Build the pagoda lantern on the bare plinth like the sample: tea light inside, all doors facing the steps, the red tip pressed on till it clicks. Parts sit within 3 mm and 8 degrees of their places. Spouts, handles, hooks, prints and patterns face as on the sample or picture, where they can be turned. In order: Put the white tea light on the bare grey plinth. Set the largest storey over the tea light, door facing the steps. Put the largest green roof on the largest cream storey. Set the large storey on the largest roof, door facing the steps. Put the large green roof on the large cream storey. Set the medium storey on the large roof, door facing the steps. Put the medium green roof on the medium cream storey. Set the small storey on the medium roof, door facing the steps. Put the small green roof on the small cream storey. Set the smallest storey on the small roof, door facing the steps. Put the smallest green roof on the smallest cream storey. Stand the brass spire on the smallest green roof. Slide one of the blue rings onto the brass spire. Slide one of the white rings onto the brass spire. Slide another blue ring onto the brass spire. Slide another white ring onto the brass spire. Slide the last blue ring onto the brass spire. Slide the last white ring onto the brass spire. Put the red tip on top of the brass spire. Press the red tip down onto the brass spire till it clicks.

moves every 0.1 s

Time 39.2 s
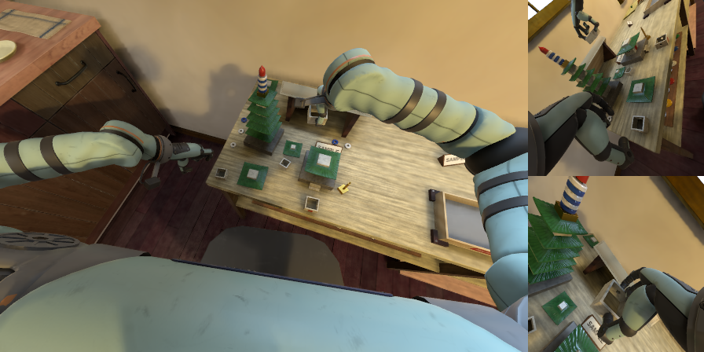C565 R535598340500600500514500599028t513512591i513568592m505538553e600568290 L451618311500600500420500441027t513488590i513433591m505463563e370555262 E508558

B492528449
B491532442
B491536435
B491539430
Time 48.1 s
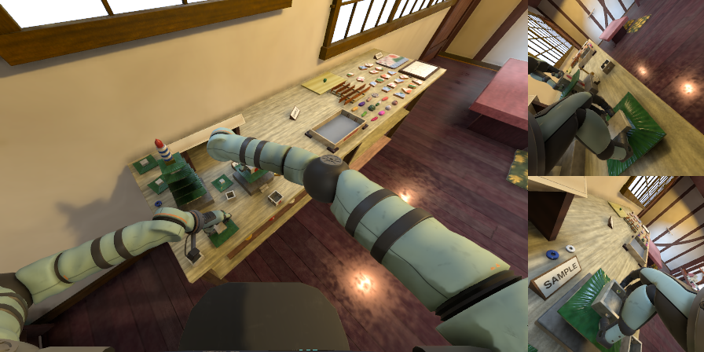C553 R489630358501600500575499566036t513506595i513572595m505536562e531572300 L463648305500600500429500429018t514482591i515441591m505463556e384597251 E500546

R501497499t500500499
R501490499 Li500507498m500499498
R502483498500499500500
R508480498500494500500
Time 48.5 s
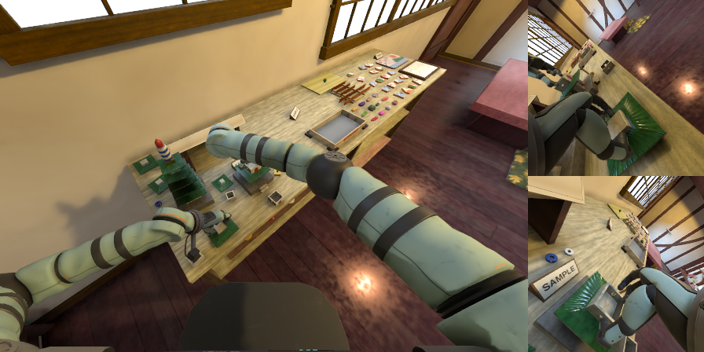C553 R489626358501600500574499567036t513506594i513572595m505536562e533571301 L463648305500600500429501429018t514482591i514440591m505462553e384597251 E500546

R514482497500488501500
R517488496500484501500
R517494496500482500500 L501499499
R517497496500482500500 L500491499
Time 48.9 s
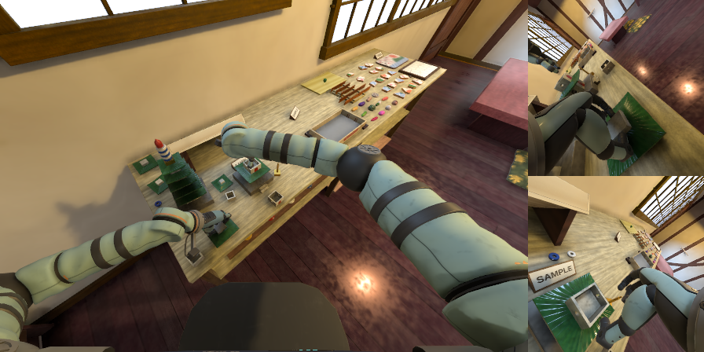C553 R496622357501600501555499583036t513506594i513572595m505536562e549571306 L463648305500600500429500429018t514482591i514441591m505462553e383597251 E500546

R516499495500482500500e534499503 L501481500500499500500
R516500495500482500500 L504469505500494500500
R517501494499482500500 L506460510500488500500
R516502493499482500500 L508461513500484500500
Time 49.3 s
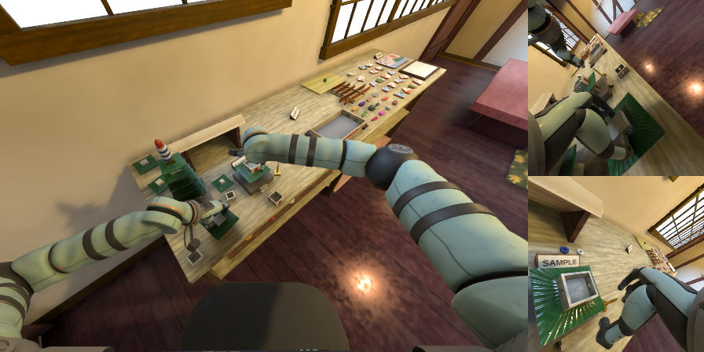C553 R503623355501600501530499595036t513506594i513572595m505536562e564571306 L465635308500600500439500421018t514482591i514441592m505462553e384595255 E500546

R515503492500482500500 L509466515500482500500
R513503490500482500500 L509469517500481500500
R511504489500482500500 L510471518500481500500
R509505488500482501500 L511472518501481501500
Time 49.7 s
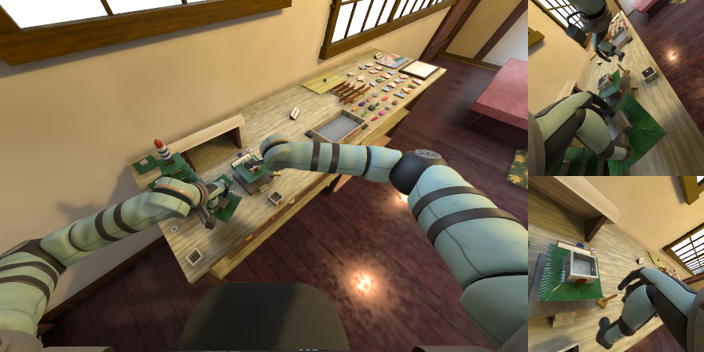C553 R507625351501600501503499600036t513506594i513572595m505536562e577572304 L468622316500600500464500407018t514482591i514441592m505462553e391596267 E500546

R508506487499482501500 L511473519501481501500
R507506486499482500500 L511473521500481500500
R505506486500482500500 L511474522500481500500
R504507486500482500500 L512476523501481500500
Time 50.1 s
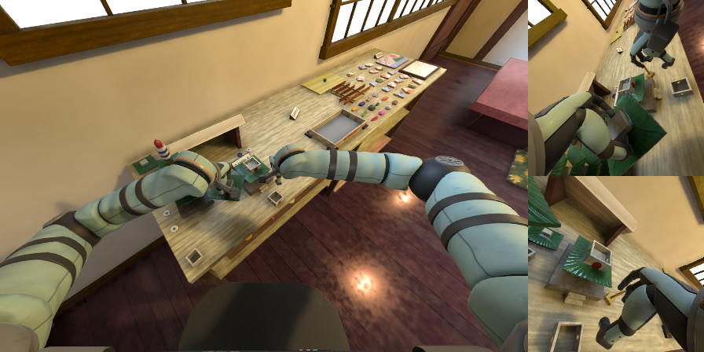C553 R510628345500600501475499597036t513506594i513572595m505536562e586573301 L473612326500600500492500400018t514482591i514441592m505462553e402594281 E500546

R503507486499483500500 L512478524501481500500
R502507486499483500500 L513481525500481500500
R501507485500482501500e512498495 L514483526500481500500
R501507486500482501500 L514486527501481500500
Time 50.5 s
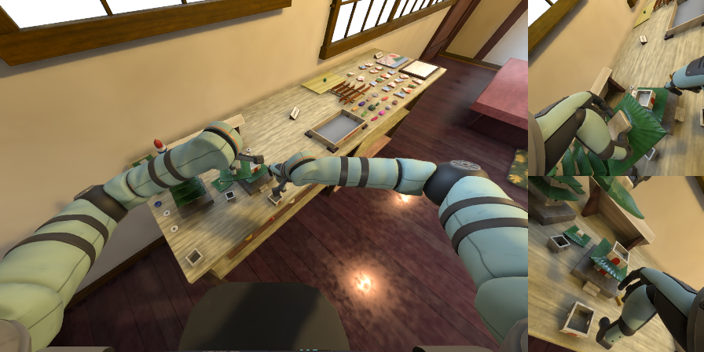C553 R510632339500600501450499587036t513506594i513572595m505536562e592573298 L478605338500600500521500402018t514482591i514441592m505462553e414587293 E500546

R501508486500482500500 L514489527501481501500e527475523
R501509487500484500500 L514494528501481500500e527475520
R501510488499486500500 L514498529501480500500e531484515
R501510491499491500500 L513506526501481500500t499495498i501507497
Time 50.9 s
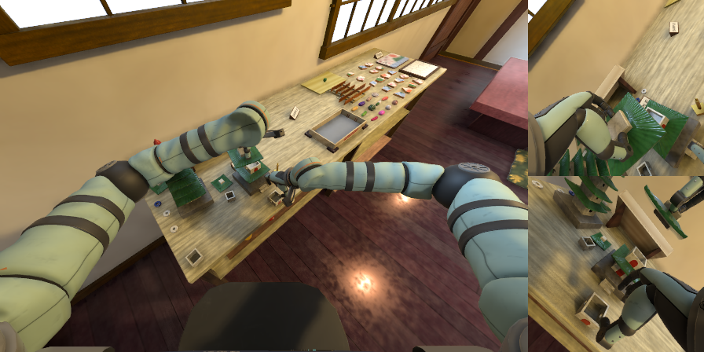C553 R511637334500600500432500573036t513506594i513572595m505536562e595573296 L485604351499600500549500413018t514482591i514441592m505462553e427578301 E500546

R501510494500496500500 L511515523501482499500
R500506496500498500500 L508524517501483499500
L505530510501486500500
L502525504501492500500
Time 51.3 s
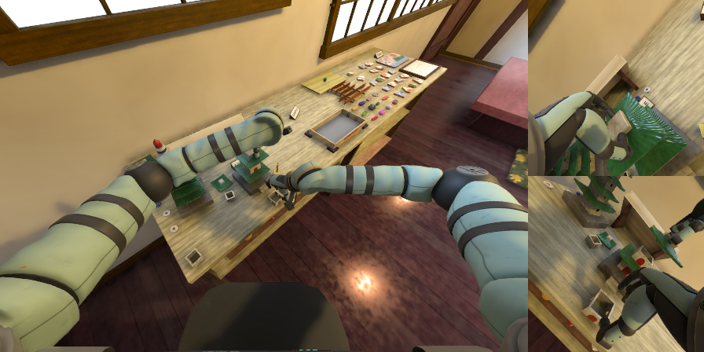C553 R511640333500600500430500571036t513506594i513572595m505536562e596574295 L488615358499600500567501426018t514482591i514441592m505462553e439579302 E500546

L499517500
L498508499
R499498499 L499501498500500499500
hold
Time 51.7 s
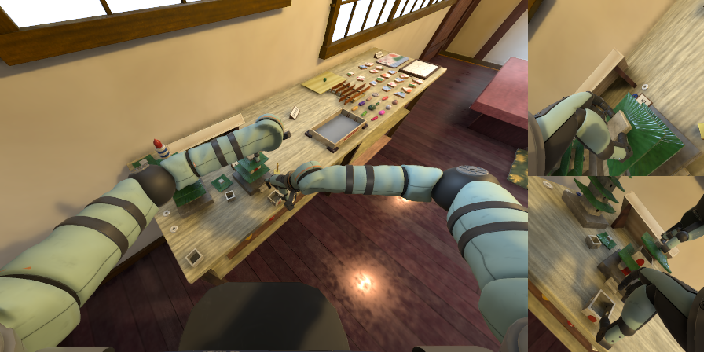C553 R511639333500600500430500571036t513506594i513572595m505536562e596574295 L488619358500600500568500427018t514482591i514441592m505462553e440581302 E500546

hold
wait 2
R499498499
R498498499 L498497498
hold
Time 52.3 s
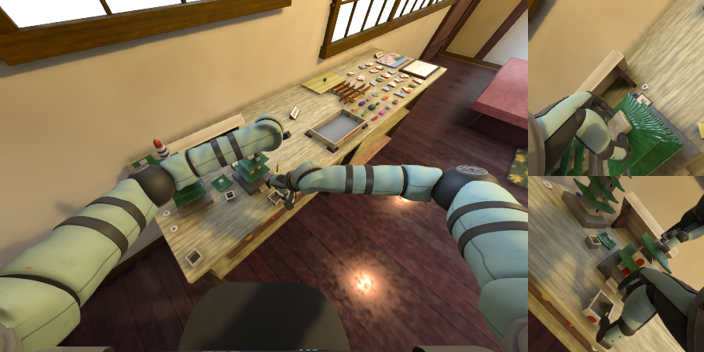C553 R511639333500600500430500571036t513506594i513572595m505536562e595574296 L488619358500600500568500427018t514482591i514441592m505462553e440581301 E500546

hold
hold
hold
L500499498
hold
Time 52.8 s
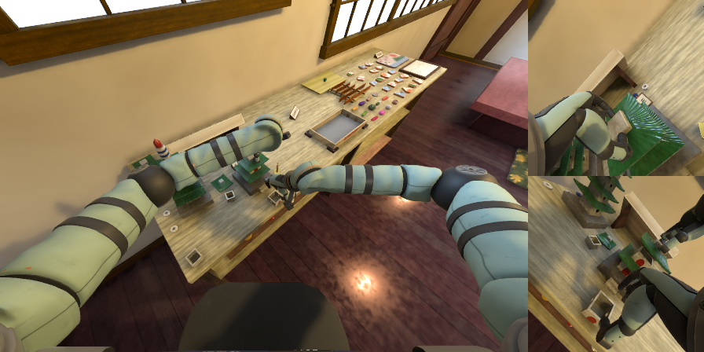C553 R511639333500600500430500571036t513506594i513572595m505536562e595574296 L488619358500600500568500427018t514482591i514441592m505462553e440582301 E500546

hold
L499497499
hold
R499500498
R499506498 L499499498
R500512499 L499501498501501501500
